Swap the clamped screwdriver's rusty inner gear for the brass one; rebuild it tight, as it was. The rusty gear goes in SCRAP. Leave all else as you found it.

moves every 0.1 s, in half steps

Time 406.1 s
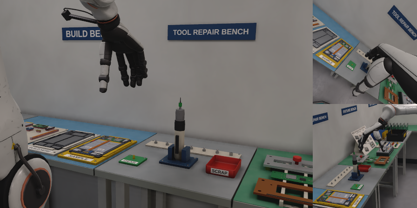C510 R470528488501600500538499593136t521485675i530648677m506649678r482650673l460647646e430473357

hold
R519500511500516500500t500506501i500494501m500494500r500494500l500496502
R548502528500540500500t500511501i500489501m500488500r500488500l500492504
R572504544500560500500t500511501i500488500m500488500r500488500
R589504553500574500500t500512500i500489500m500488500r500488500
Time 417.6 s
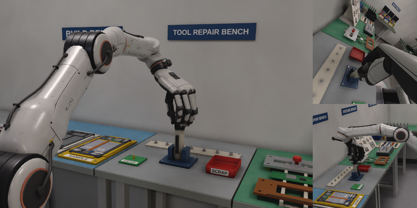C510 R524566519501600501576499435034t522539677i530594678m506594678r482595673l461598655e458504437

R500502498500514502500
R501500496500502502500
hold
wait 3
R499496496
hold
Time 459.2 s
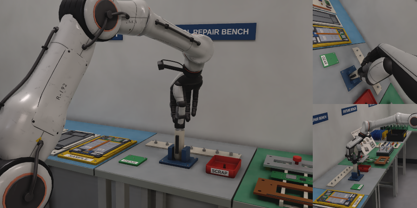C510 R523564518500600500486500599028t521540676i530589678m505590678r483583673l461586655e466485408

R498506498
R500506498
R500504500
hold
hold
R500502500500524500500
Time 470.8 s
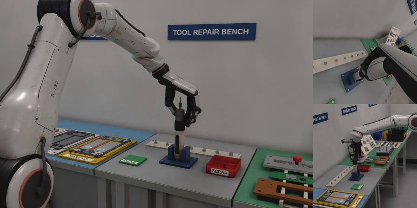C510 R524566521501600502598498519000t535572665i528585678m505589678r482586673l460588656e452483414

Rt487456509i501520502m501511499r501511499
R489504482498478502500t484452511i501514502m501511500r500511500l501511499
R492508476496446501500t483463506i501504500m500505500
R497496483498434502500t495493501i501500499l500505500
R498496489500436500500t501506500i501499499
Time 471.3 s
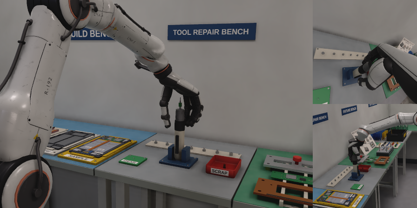C510 R522566518500600500584500554056t518523675i529601679m506600678r482600673l461602655e451480406

R499498496502450500500t504510500m500499500
R500496498504472501500t503507501i500499500
hold
hold
Rt500501500i500499499
Rt500501500
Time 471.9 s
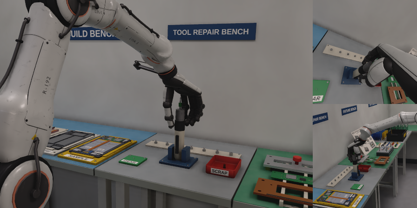C510 R522566518500600501573499568045t522533676i530599678m506599677r482600673l461603655e452478403

hold
R499498496
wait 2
R500496498
hold
Ri500499500m500499500r500497500l500498500
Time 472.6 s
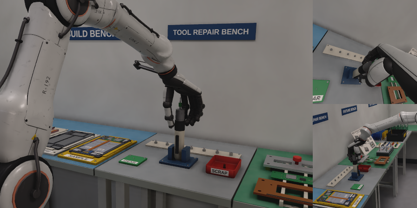C510 R522566518500600501573499568045t522533676i530599678m506599678r482600673l461603655e452478403

Rt500506500i500493500m500493500r500492500l500493500
Rt500511500i500488500m500489500r500487500l500488500
Rt500511500i500501500m500501500r500489500l500488500
Rt500510500l500495500
Rt500503498i500492498m500495498r500500499
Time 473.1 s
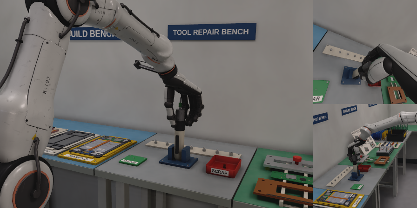C510 R522566518500600501573499568032t522545677i530598678m506598678r482586673l461589655e452478403

Rt502517494i499480496m500487497
Rt503531487i499472492m501483495r500502500
Rt504536485i499473491m501485495
R497500495498512500500t504537485i499473491m501484495r500499500l500499500
R496498497498524502500
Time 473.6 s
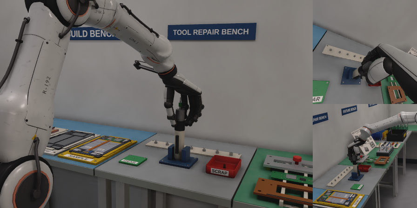C510 R522566518501600501575499566027t522546675i531594678m506595678r482587673l461590655e451478403

R496498497500530502500
R498498498500532500500
R499498496498534500500
R499498496498534500500t509536485
R501498494498534502500
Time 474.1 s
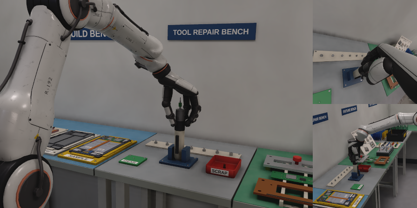C510 R522566519501600502591499542026t516547675i532592678m506597679r482586672l461589655e451480407

R501498494498534502500t513536485m500481493
R501498492498528502500
R501498496500492500500t516536485i496477492
hold
hold
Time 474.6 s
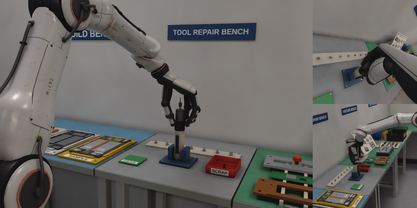C510 R522566519501600502593499536026t516547675i532591678m505596679r482586672l461589655e451480408

Rt516536485
hold
Rt511525492i497484495m501487496
Rt501506498i499496499m500497499
Rt499499500i500501500m500501500r500501500l500501500
Rt499499500i500501500m500501500r500502500l500502500
Rt500499500i500502500m500502500r500503500l500503500
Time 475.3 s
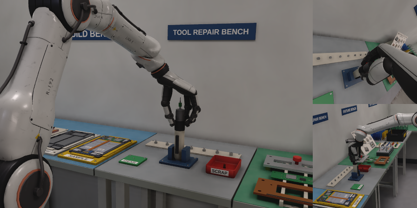C510 R522566519500600502594499535031t516544675i532593679m505599679r482588672l461591655e451480409

Rt500498500i500502500m500502500r500503500l500503500
Rt501491500i499506499m500506499r500509500l500509500
Rt503491501i498506499m501503499r500510500l500510500
Rt504494501i498505500m501499499
Ri499500500m501496499
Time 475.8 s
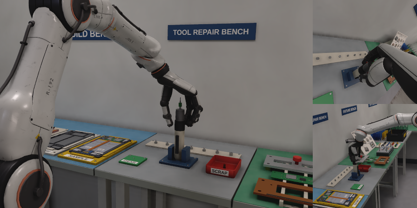C510 R522566519500600501594499534045t519535676i530601678m505602678r482599672l461602655e451481409

Rt502499500
Rt501499500m500498500
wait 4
R498498500t501500501
hold
hold
hold
Rt500499500m500501500r500501500l500501500
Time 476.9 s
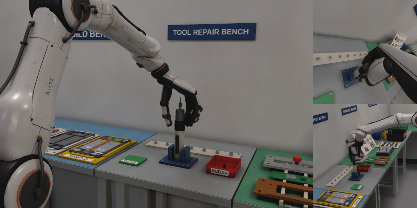C510 R522566519500600501594499534044t521534677i530599678m505599678r482599672l461602655e451481409

Rt500496500i500504501m500505500r500505500l500505500
Ri500504500l500504500
hold
hold
Rm500499500
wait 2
R500474498t500497500i500503501m500503500r500503500l500503500
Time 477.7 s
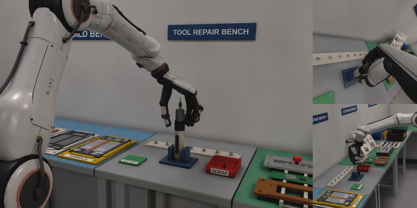C510 R522566519500600501594499534052t521530677i530603678m505603678r482604672l461606655e451481409

R503446496t500491500i500509501m500509500r500508500l500509500
R505418497t500486500i500513500m500514500r500513500l500514500
R505402497t500485500i500514500m500514500r500514500l500513500
R505392497
R503388494l500504500
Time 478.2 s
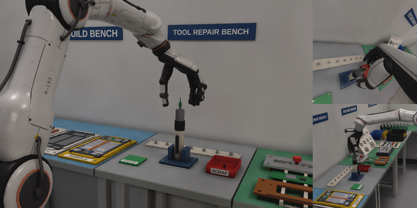C510 R523543519500600502594499534086t521513677i530620679m505620678r482621673l461623655e450480407

R491398478
R478408458
R467428440498500500500
R465452438498500502500
R476478460
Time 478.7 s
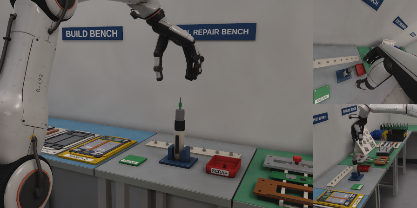C510 R517521507500600502594499534088t521512677i530621679m505621678r482622672l461625655e446475397

hold
R500504498
hold
hold
hold
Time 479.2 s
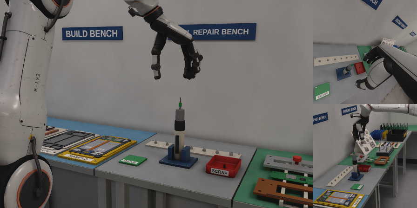C510 R516521506500600501594500534088t521512677i530621679m505621678r482622672l461625655e445475396

hold
hold
hold
hold
hold
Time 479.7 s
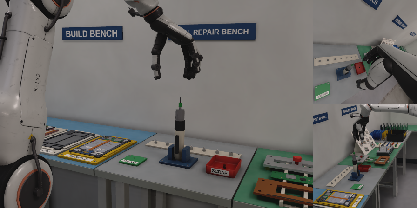C510 R516521506500600501594500534088t521512677i530621679m505621678r482622672l461625655e445475396

done
